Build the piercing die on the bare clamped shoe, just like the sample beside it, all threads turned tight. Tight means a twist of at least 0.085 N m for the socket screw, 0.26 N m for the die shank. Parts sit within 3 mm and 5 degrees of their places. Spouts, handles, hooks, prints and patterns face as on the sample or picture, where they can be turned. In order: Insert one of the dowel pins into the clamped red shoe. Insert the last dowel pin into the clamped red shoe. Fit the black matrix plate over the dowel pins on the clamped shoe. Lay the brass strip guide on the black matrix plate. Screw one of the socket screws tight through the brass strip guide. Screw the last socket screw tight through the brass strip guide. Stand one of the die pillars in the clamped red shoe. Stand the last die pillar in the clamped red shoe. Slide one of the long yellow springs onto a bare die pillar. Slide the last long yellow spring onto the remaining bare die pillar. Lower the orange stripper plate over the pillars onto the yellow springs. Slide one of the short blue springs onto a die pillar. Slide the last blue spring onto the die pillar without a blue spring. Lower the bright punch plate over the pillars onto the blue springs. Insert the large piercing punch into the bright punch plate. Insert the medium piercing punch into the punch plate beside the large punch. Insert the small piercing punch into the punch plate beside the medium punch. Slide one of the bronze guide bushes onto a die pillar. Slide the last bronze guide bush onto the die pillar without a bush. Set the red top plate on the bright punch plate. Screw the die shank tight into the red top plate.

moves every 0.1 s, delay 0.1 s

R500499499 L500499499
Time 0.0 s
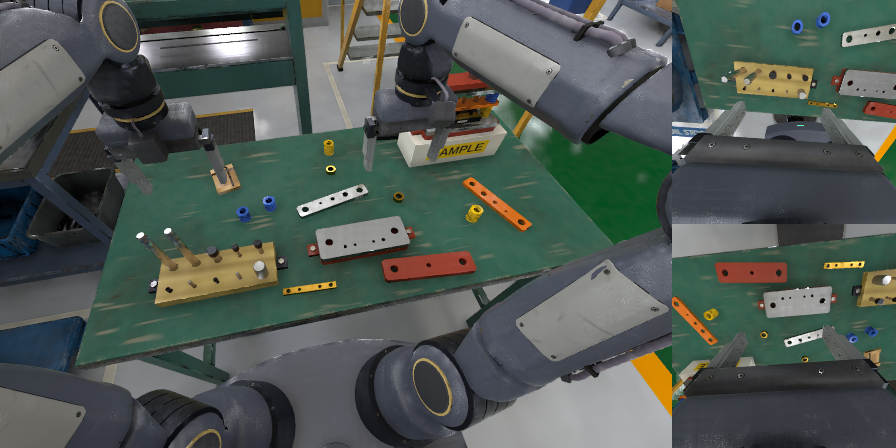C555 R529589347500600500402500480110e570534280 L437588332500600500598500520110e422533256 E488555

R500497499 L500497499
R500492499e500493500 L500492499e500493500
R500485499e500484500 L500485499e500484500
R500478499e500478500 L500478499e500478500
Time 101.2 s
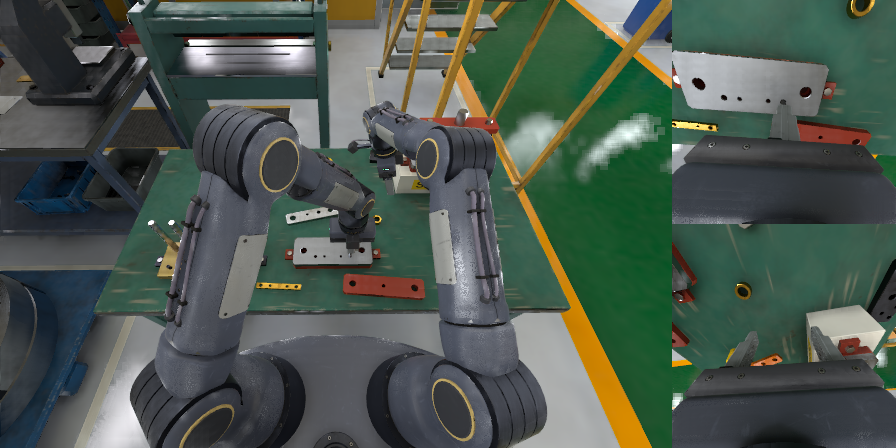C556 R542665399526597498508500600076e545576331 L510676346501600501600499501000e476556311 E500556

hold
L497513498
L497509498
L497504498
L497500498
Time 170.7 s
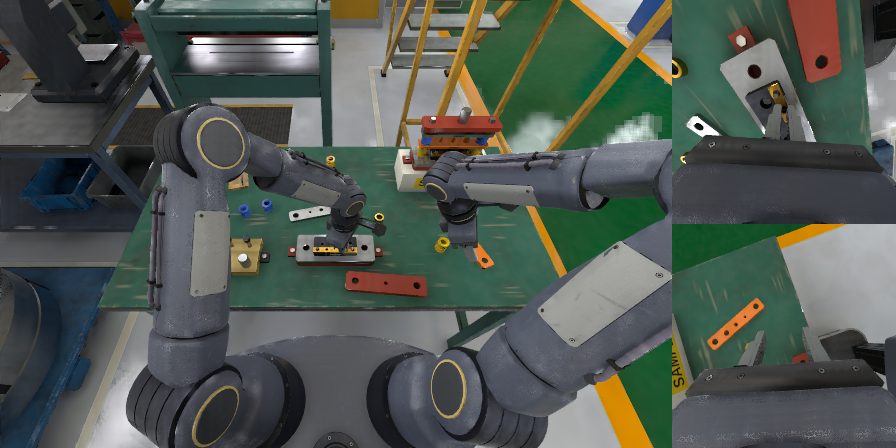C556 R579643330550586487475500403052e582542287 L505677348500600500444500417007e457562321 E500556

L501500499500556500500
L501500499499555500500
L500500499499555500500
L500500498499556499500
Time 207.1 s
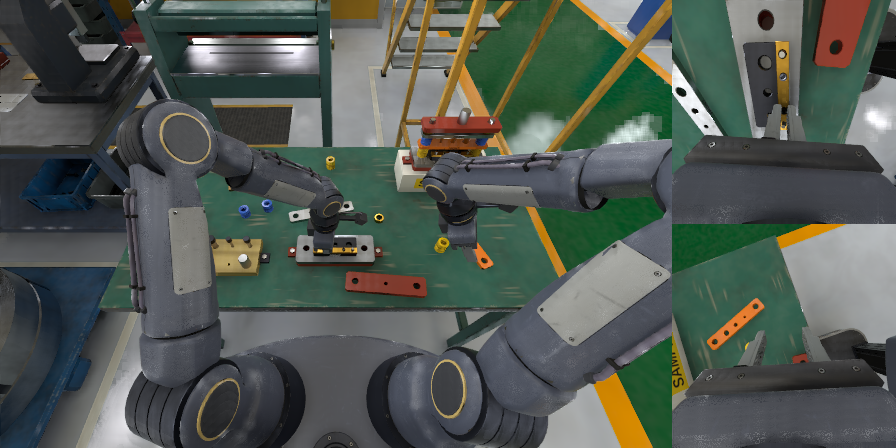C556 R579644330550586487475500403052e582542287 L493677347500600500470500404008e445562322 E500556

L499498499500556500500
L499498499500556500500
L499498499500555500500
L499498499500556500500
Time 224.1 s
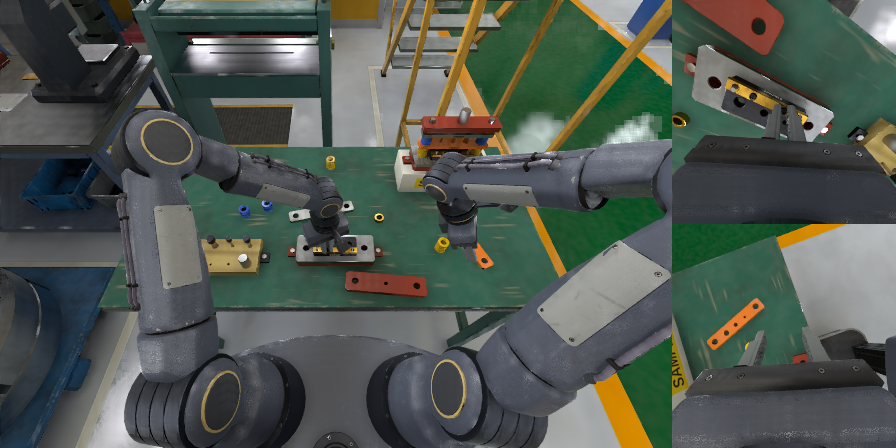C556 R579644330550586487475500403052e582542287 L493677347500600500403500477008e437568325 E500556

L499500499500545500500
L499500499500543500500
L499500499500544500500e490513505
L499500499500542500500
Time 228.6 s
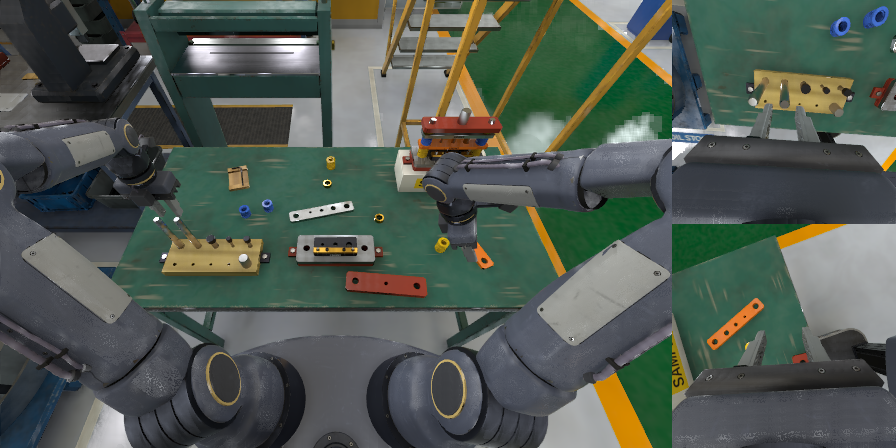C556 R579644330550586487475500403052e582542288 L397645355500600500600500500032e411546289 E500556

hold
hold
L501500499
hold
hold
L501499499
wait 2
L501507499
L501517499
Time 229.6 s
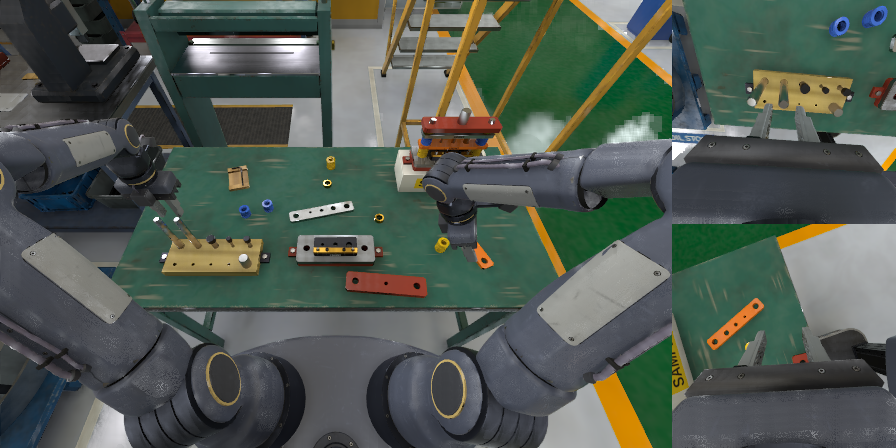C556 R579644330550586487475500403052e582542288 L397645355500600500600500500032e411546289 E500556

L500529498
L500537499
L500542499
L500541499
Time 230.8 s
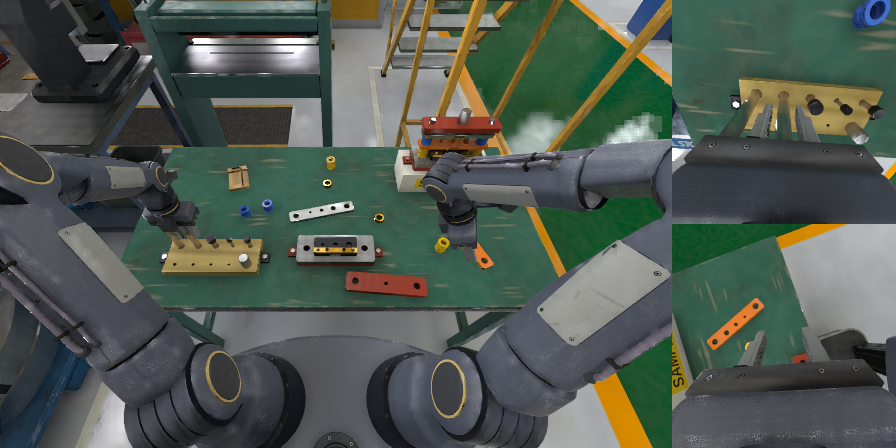C556 R579644330550586487475500403052e582542288 L397671355500600500600500500032e407556301 E500556

hold
hold
hold
hold
hold
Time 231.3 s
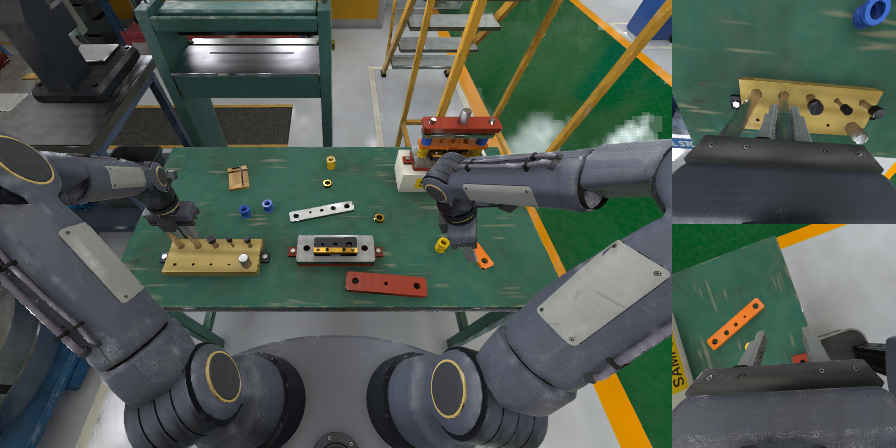C556 R579644330550586487475500403052e582542288 L397671355500600500600500500017e407556301 E500556

L501491499e498498495
L501481499
L502467499
L506460499
L517457499
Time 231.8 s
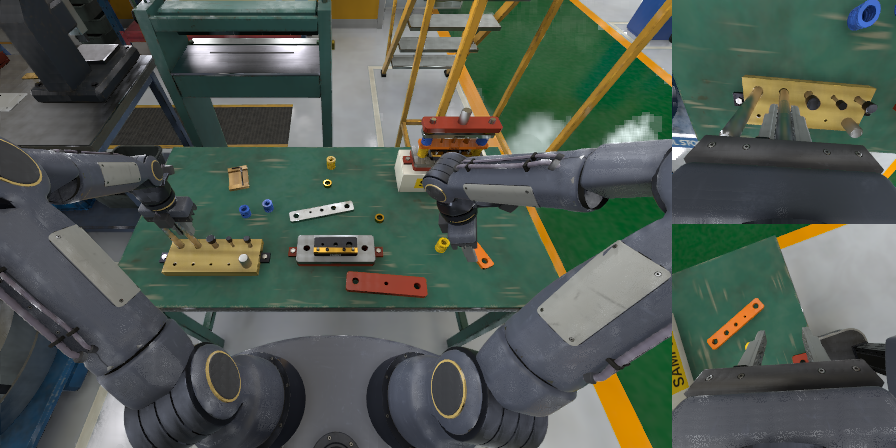C556 R579643330550586487475500403052e583542287 L397665355500600500600500500017e408553297 E500556

L529463499
L543476499
L553488498
L559496498
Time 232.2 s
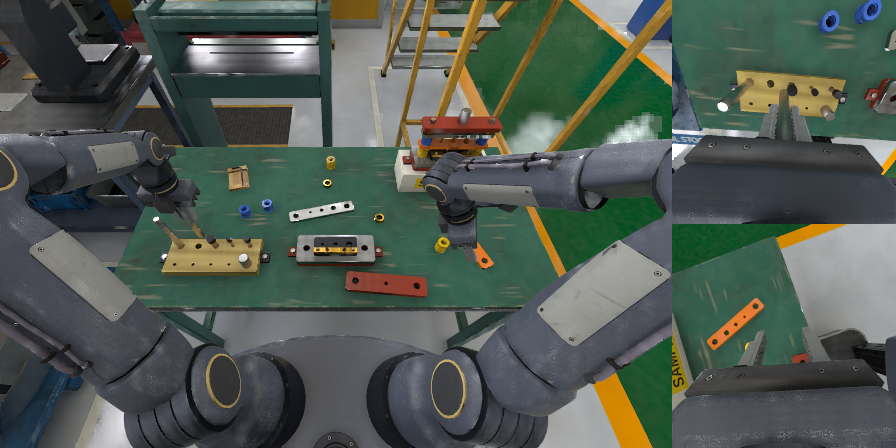C556 R579644330550586487475500403052e582542288 L408651355500600500600500500017e413546291 E500556

L560498498
L558499498
L559499497
L558498497
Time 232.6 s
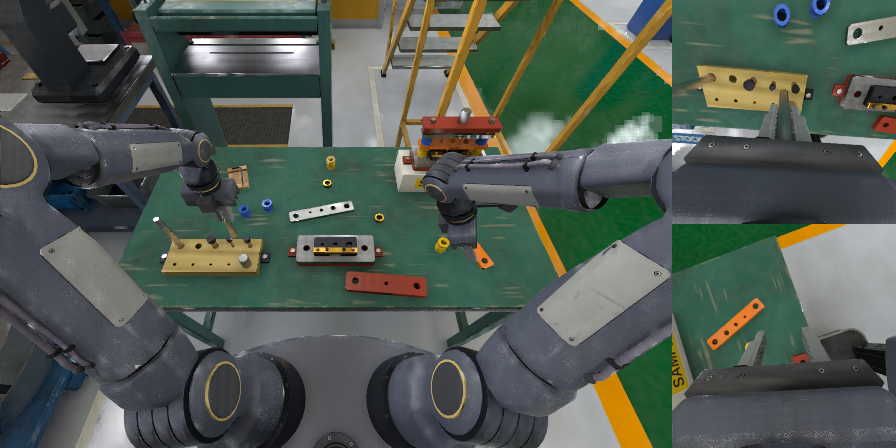C556 R579644330550586487475500403052e582542288 L432650354500600500600500500017e421544293 E500556

L559498498
L559498498
L559498498
L559498498
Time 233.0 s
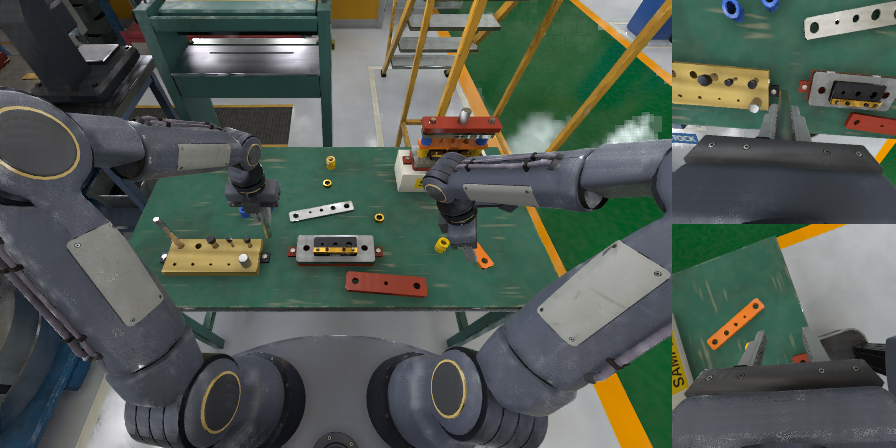C556 R579644330550586487475500403052e582542288 L456650354500600500600500500017e429543298 E500556

L560498497
L559498498e528507516
L559499498
L559499498
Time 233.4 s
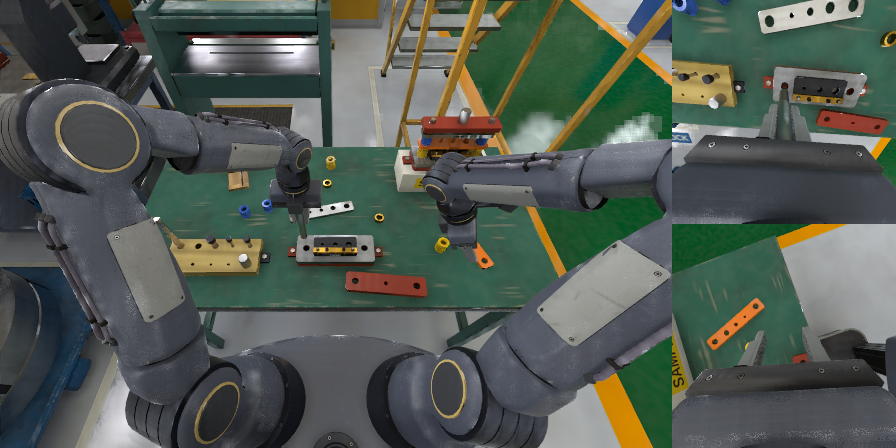C556 R579644330550586487475500403052e582542288 L481650353500600500600500500017e441545304 E500556

L559498498
L557499498
L555503498
L548515498
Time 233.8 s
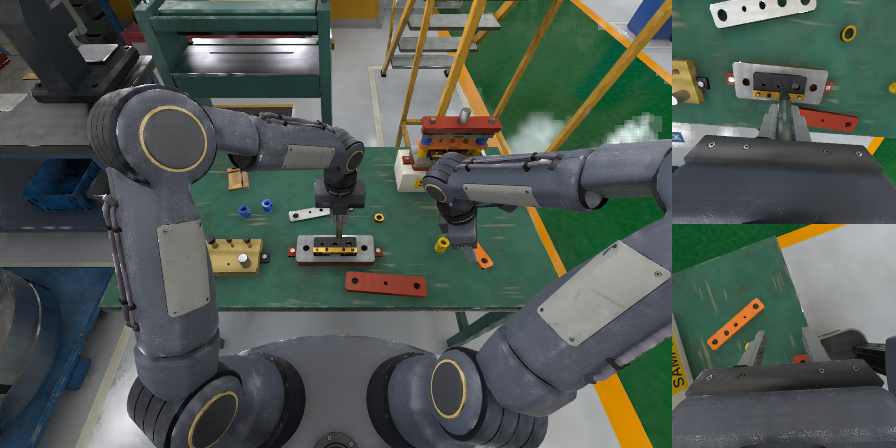C556 R579644330550586487475500403052e582542287 L505650353500600500600500500017e456549309 E500556

L537526498
L519528499
L507522499
L500511499
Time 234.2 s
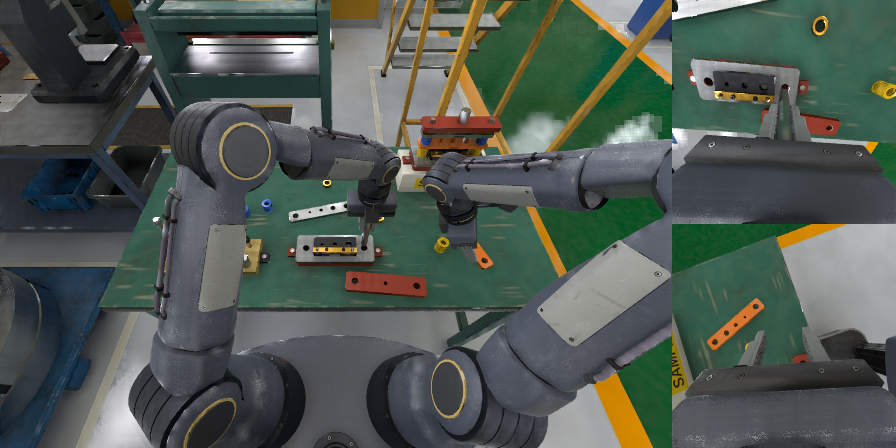C556 R579644330550586487475500403052e582542287 L521659352500600500600500500017e469556314 E500556

hold
hold
hold
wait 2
L497498500
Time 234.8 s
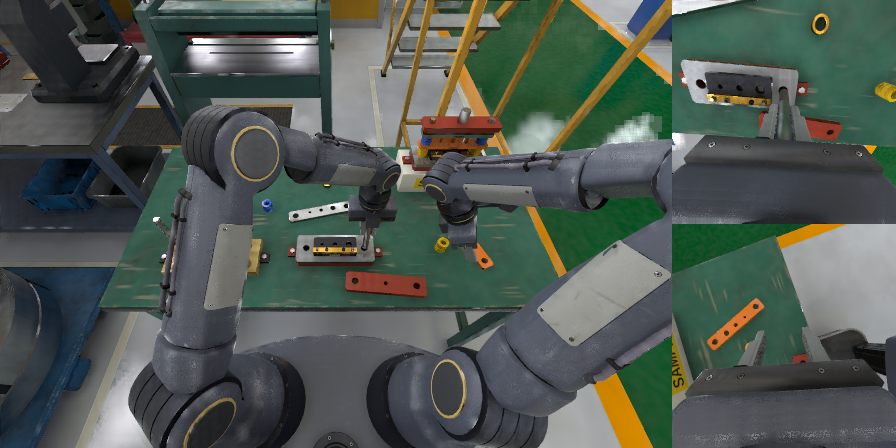C556 R579644330550586487475500403052e582542287 L521662352500600500600500500017e470557315 E500556

hold
hold
hold
L499503498
L499508498
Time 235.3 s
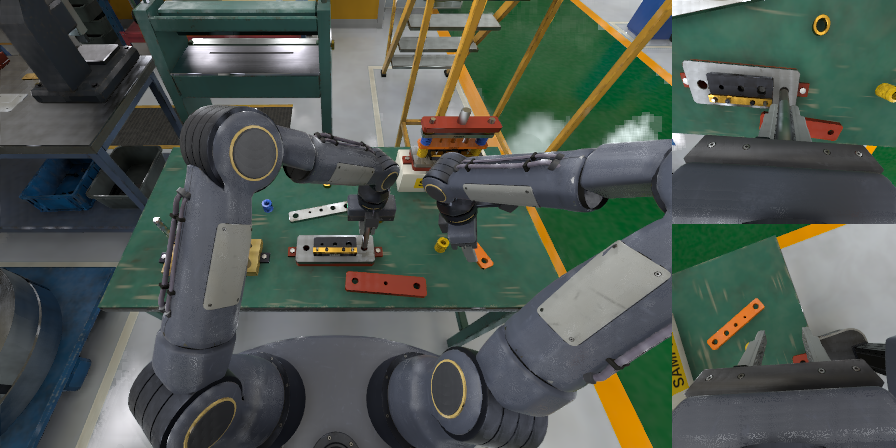C556 R579644330550586487475500403052e582542287 L521662352500600500600500500017e469557315 E500556

L498511499
L499510500
L499511499
L499513498
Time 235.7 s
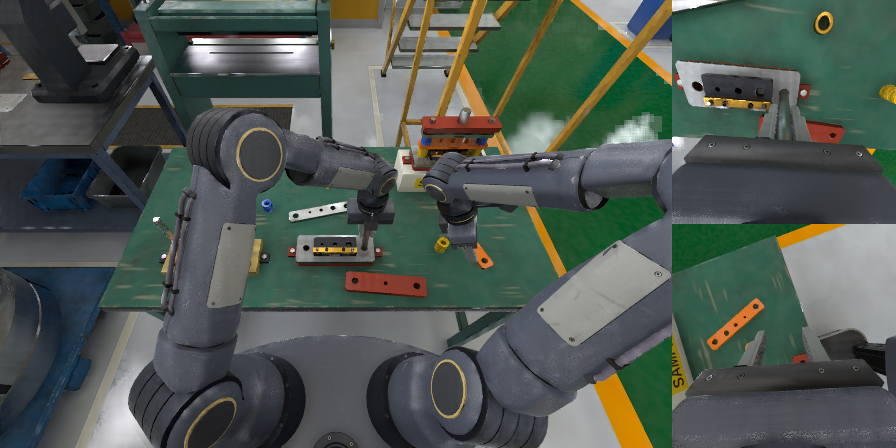C556 R579644330550586487475500403052e582542288 L521666353500600500600500500017e471559316 E500556

L498516498
L498517498
L498516498
L498515498
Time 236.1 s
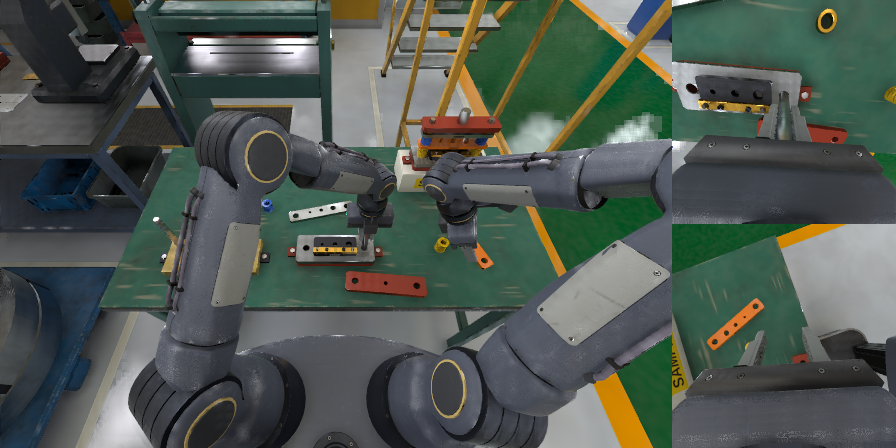C556 R579644330550586487475500403052e582542288 L521670353500600500600500500017e472561318 E500556

L498514498
L498516498
L498517498
L498519498
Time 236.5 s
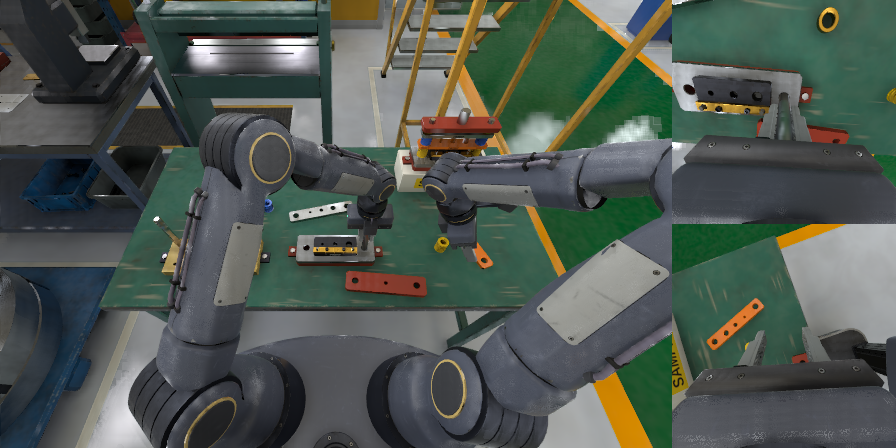C556 R579644330550586487475500403052e582542289 L521671353500600500600500500017e473562319 E500556

hold
hold
L498515498
L498510498
L498505498
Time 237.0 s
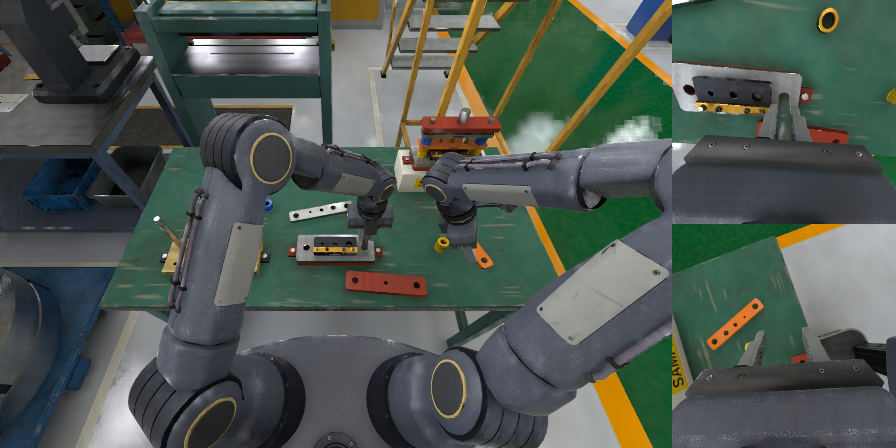C556 R579644330550586487475500403052e582542289 L521671353500600500600500500017e473562319 E500556

L498501498
hold
L498500498
hold
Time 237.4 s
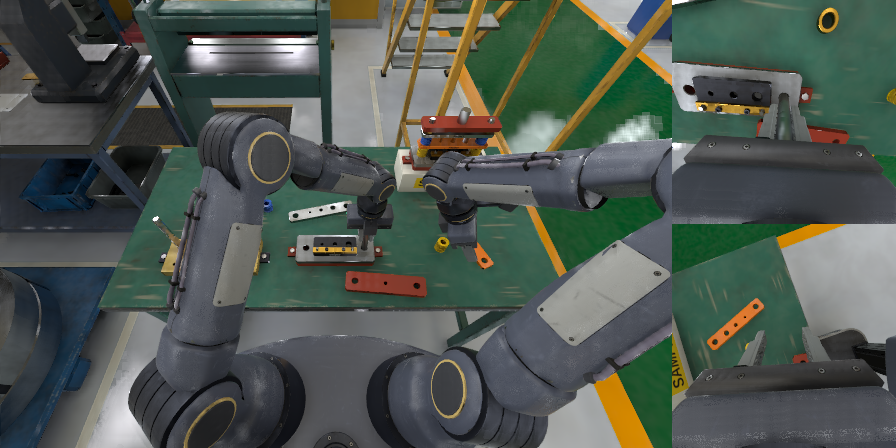C556 R579643330550586487475500403052e582542287 L521671353500600500600500500017e472561317 E500556

hold
L499498499500500500500
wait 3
L499499499500500500511
hold
hold
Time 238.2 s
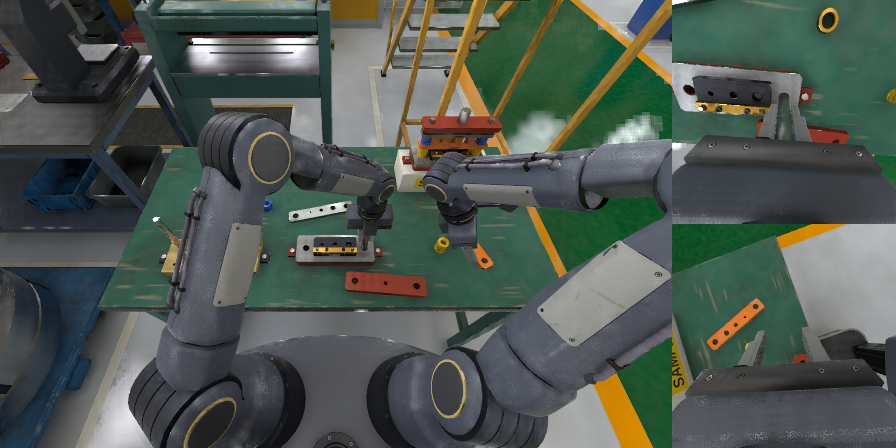C556 R579644330550586487475500403052e582542287 L521671353500600500600500500027e472561317 E500556

hold
L499497499
L499491499
L499481498
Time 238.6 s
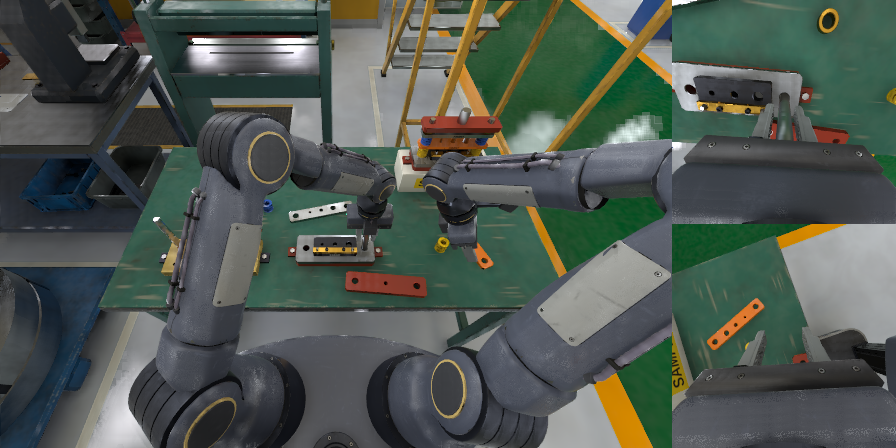C556 R579644330550586487475500403052e582542287 L521670353500600500600500500028e472560317 E500556

L499471498
L498463499
L498460499
L498457499
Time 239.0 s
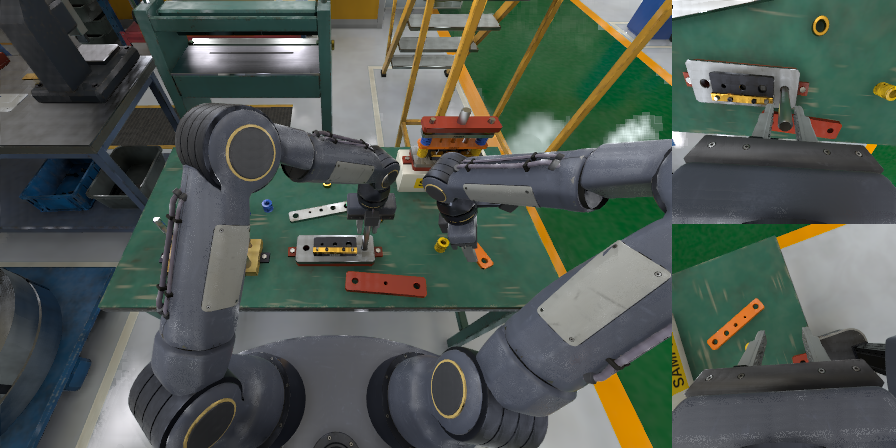C556 R579644330550586487475500403052e582542287 L520658352500600500600500500028e469556314 E500556

L497458499
L496457499
L495455499
L493455499
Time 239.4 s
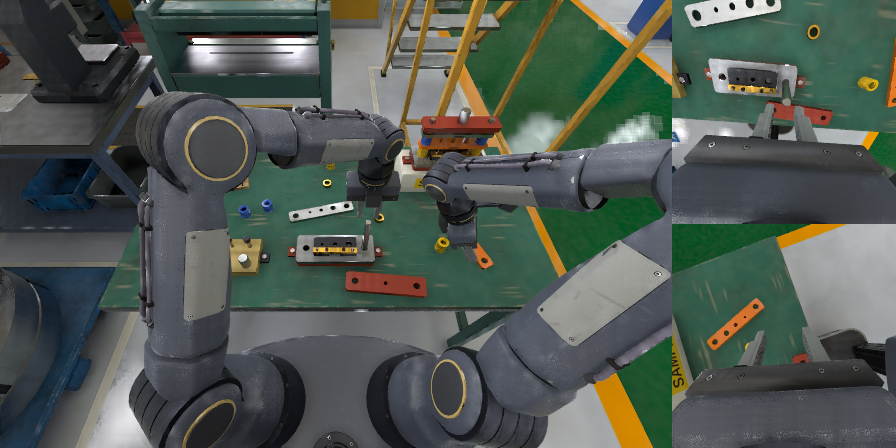C556 R579644330550586487475500403052e582542288 L519638352500600500600500500028e463548306 E500556

L490454500
R499502501 L485456499
R500507506 L479461499
R500516513 L470473500
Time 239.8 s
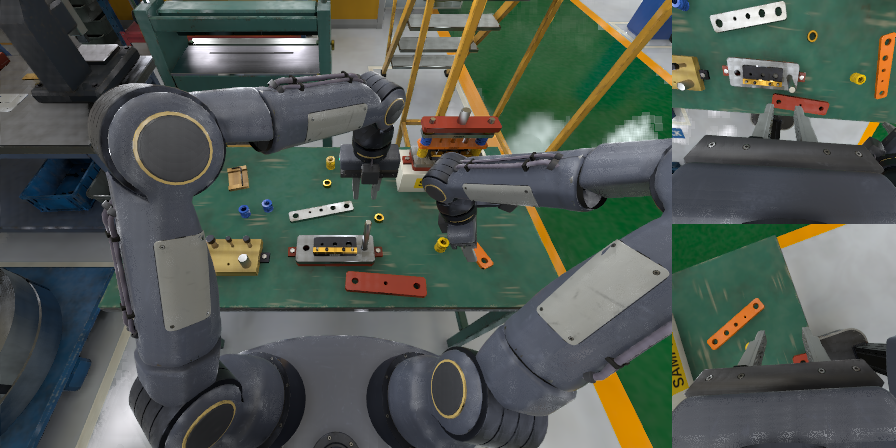C556 R579645331550586487475500403052e582543289 L514620352500600501600500500028e457543301 E500556

R501527522 L461491500
R502536530 L454504500
R503542534 L447510500
R503542534 L445512500500500501503
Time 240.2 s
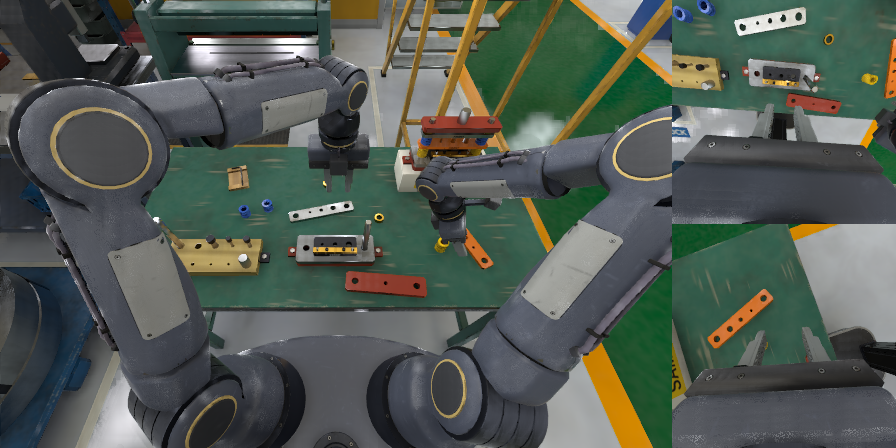C556 R580656340550586486474499403052e582549300 L499619353500600500600500500028e449540297 E500556

R503542533 L443512500
R503536529 L445512500
R502526521 L445511500
R501515513 L446511499
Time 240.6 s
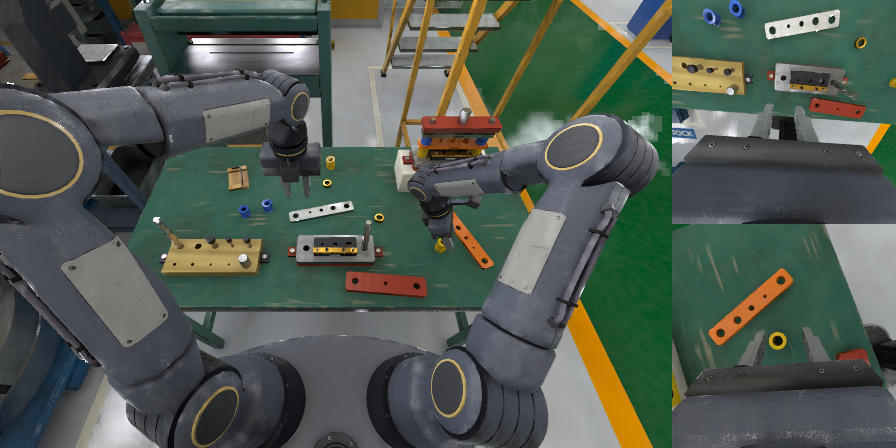C556 R581673353550586486474499403052e581563316 L476624353500600500600500500031e437538291 E500556

R500507506 L444512499
L445512500500500500500
L444512500
L445511500
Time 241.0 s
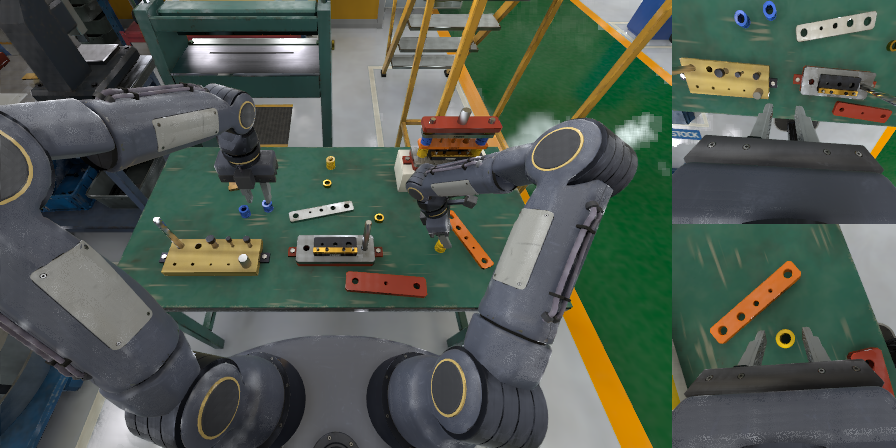C556 R581676356550586487475500403052e580567319 L453629354500600500600500500031e429538287 E500556

L445511500
L445511500
L444512500
L445512500
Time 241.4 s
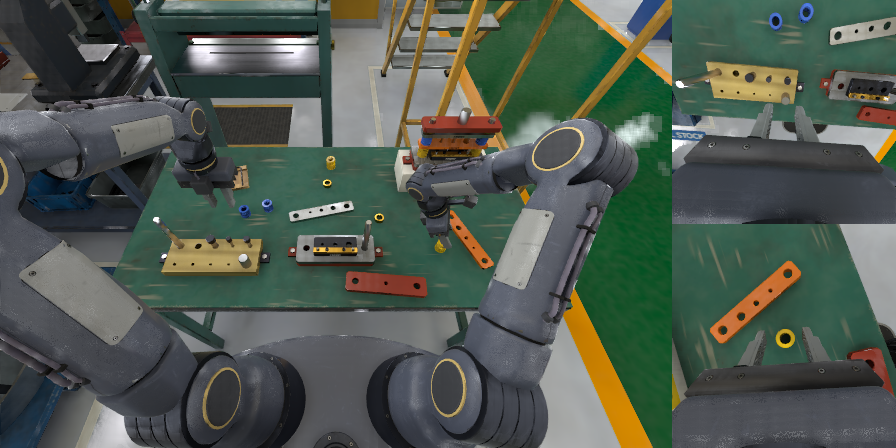C556 R581676356550586487475500403052e580567319 L430634354500600500600500500031e423539285 E500556

L446512500
L446512500
L445512500e483512508
L445511500
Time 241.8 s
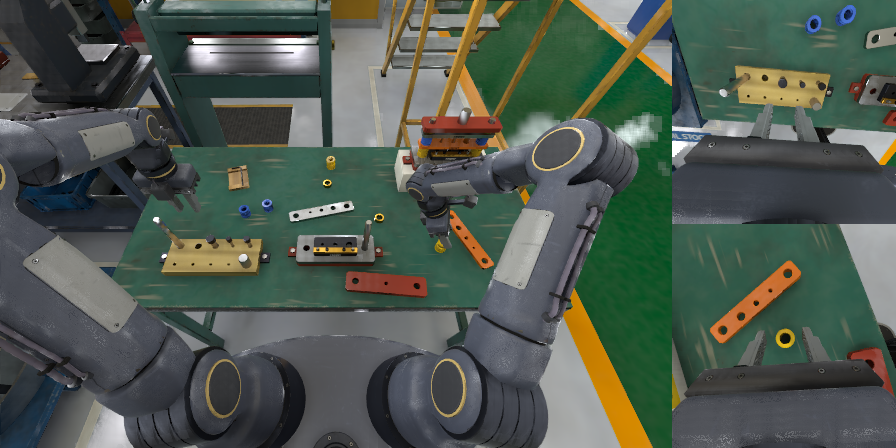C556 R581676356550586487475500403052e580567319 L408640354500600500600500500031e418541286 E500556

L446511500
L454509500
L465507500
L479504499
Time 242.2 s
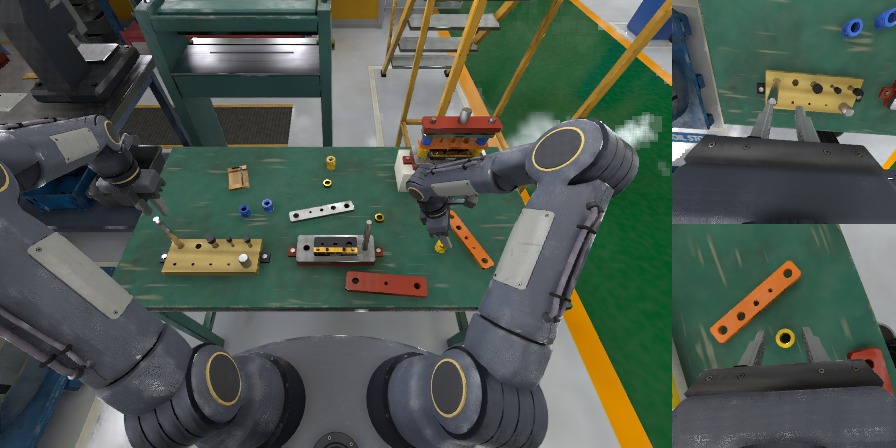C556 R581676356550586487475500403052e580567319 L386644355500600500600500500031e410548290 E500556

L491501499
hold
hold
hold
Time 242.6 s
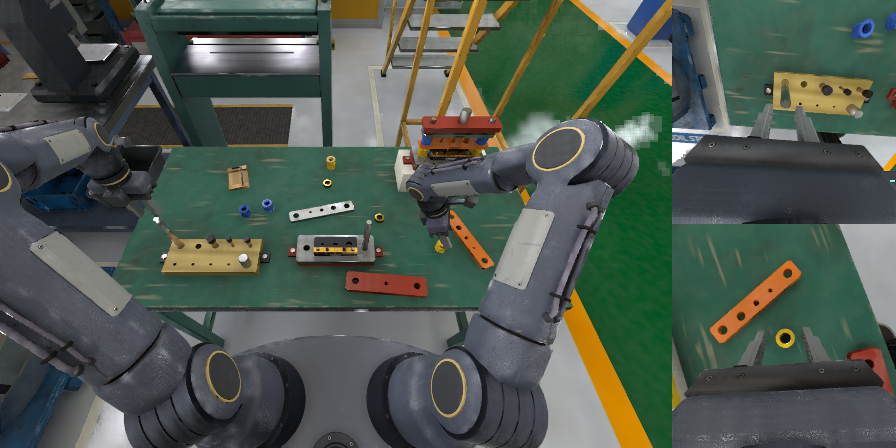C556 R581676356550586487475500403052e580567319 L383645355500600500600500500031e409548290 E500556

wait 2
L502500499
hold
L502499499
hold
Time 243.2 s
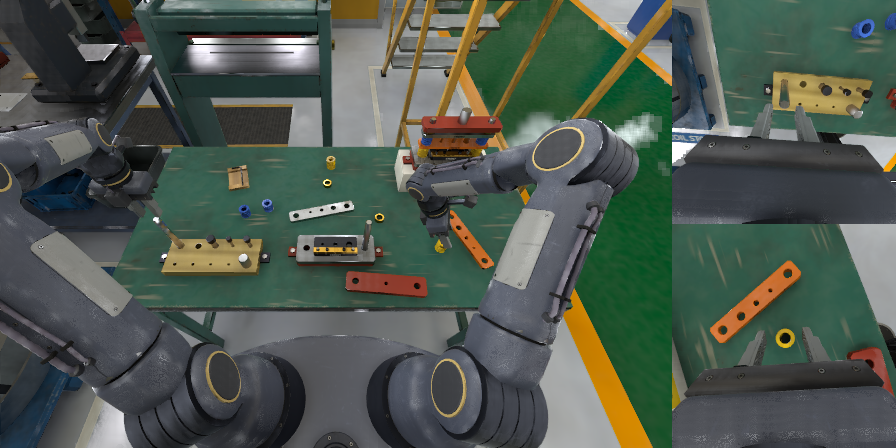C556 R581676356550586487475500403052e580567319 L384645355500600500600500500031e409548290 E500556

hold
L501507499
L502516500
L501529499
L501538499
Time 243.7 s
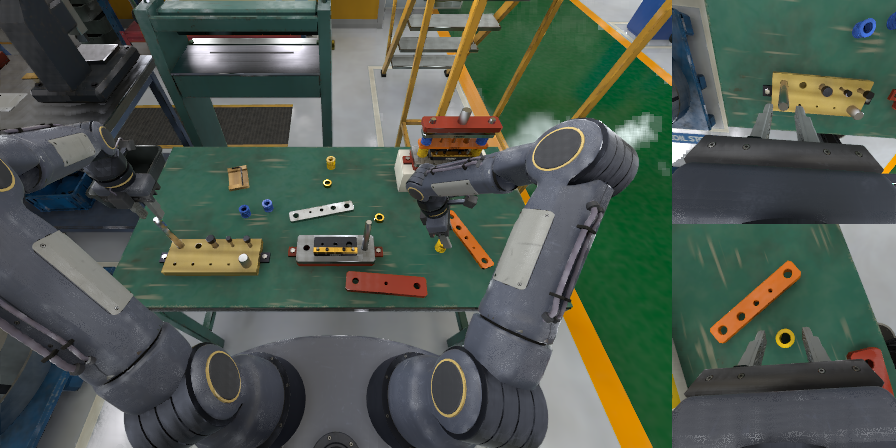C556 R581676356550586487475500403052e580567319 L384648355500600500600500500031e409549292 E500556

L500543498
L500541499500500500500
L501532499
L501523499
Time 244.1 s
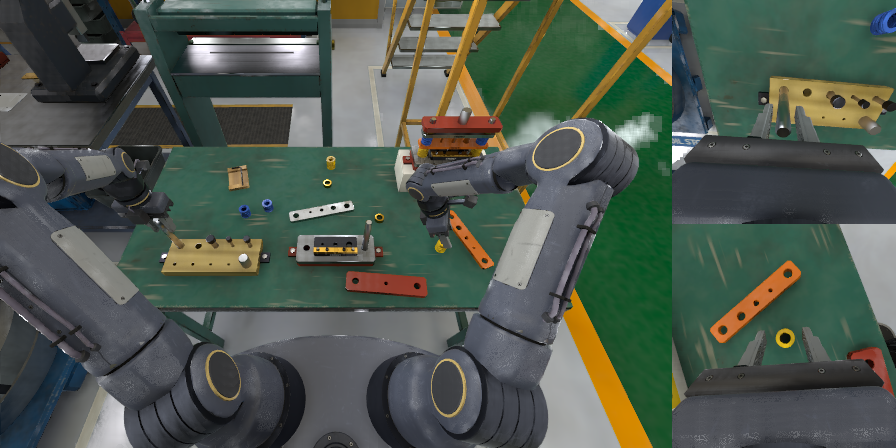C556 R581676356550586487475500403052e580567319 L384665355500600500600500500031e406556298 E500556

L500511499
hold
hold
L501498499500500500468
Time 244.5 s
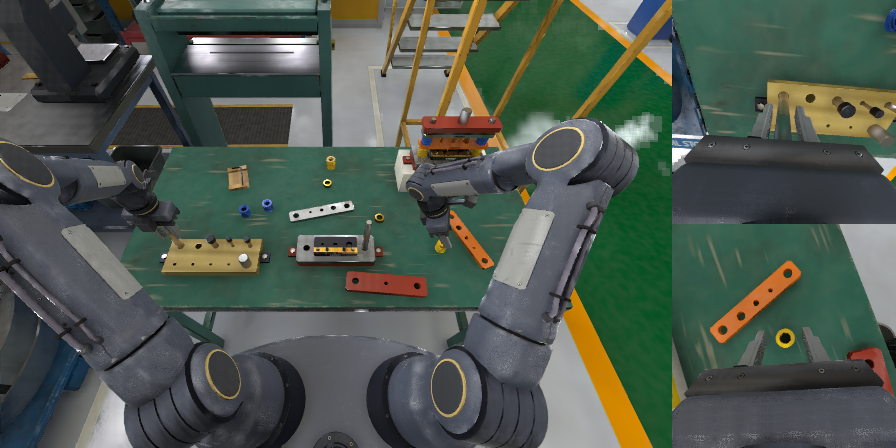C556 R581676356550586487475500403052e580567319 L384671355500600500600500500031e405559301 E500556

hold
hold
hold
hold
hold
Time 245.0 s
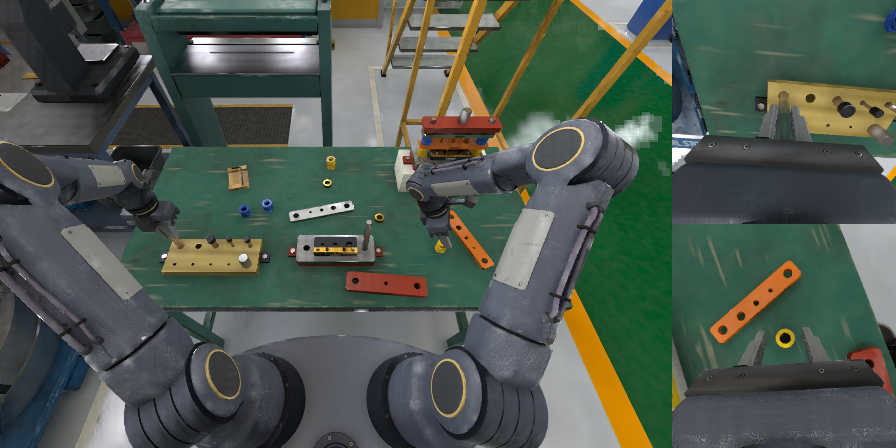C556 R581676356550586487475500403052e580567319 L384671355500600500600500500017e405559301 E500556

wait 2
L501491499
L502483500
L506472501
L514468503
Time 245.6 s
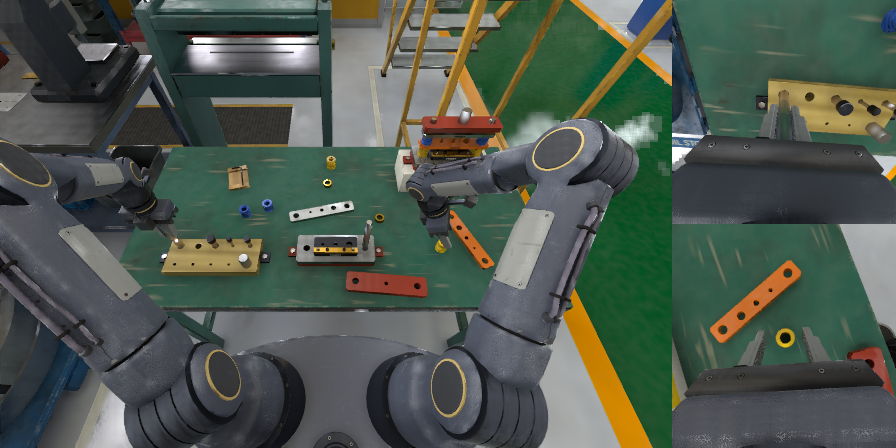C556 R581676356550586487475500403052e580567319 L384667355499600500600501500017e406556299 E500556

L527472508
L539481513
L548491516
L551497516
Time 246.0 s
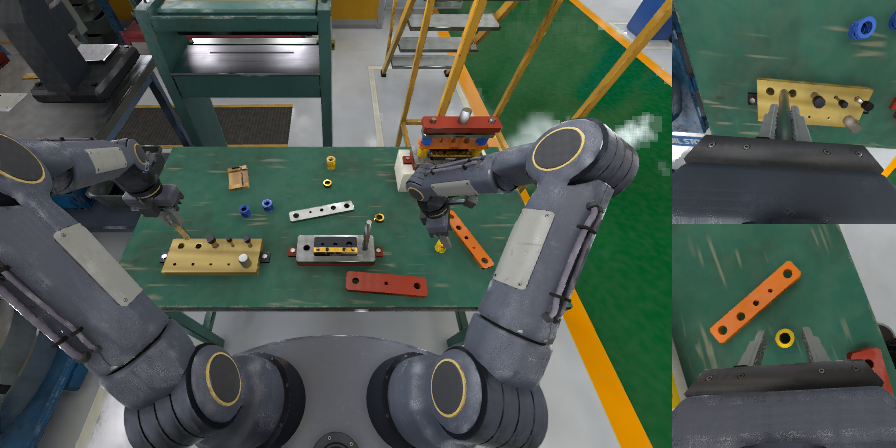C556 R581676356550586487475500403052e580567319 L394658358500600500600500500017e411552298 E500556

L553501513
L555501509
L557501505
L556502501
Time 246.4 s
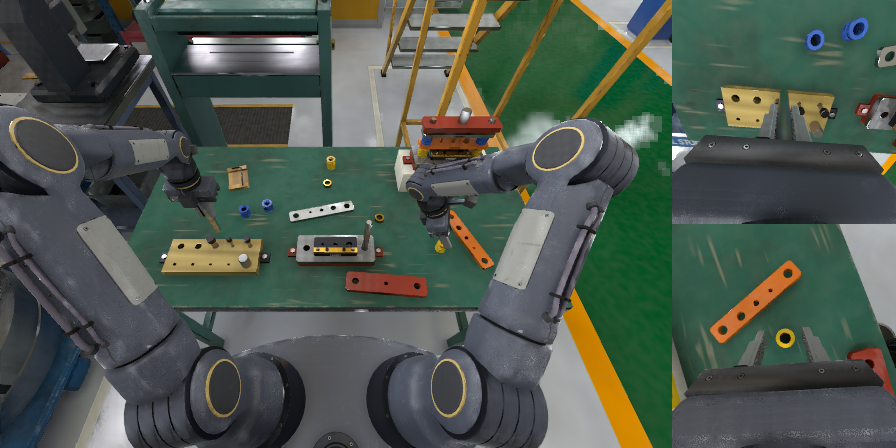C556 R581676356550586487475500403052e580567319 L416658364500600500600500500017e419551302 E500556

L557503497
L555502493
L556501490
L554502488
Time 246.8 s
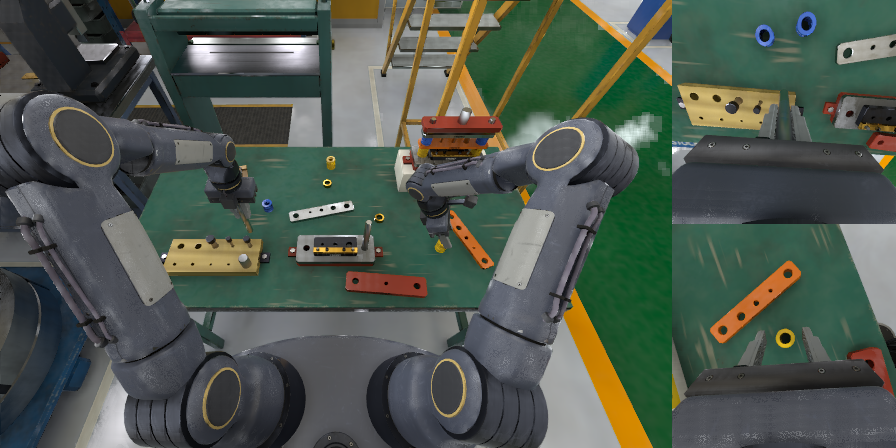C556 R581676356550586487475500403052e580567319 L439660364500600500600500500017e428549305 E500556

L555502485
L554502484
L552501482
L548502482
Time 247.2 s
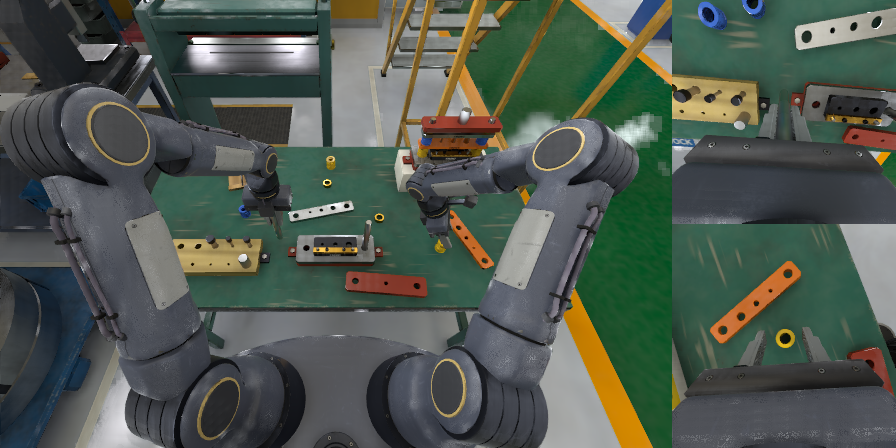C556 R581676356550586487475500403052e580567319 L462661358500600500600500500017e439547307 E500556

L536501485
L524500490
L511499495
hold
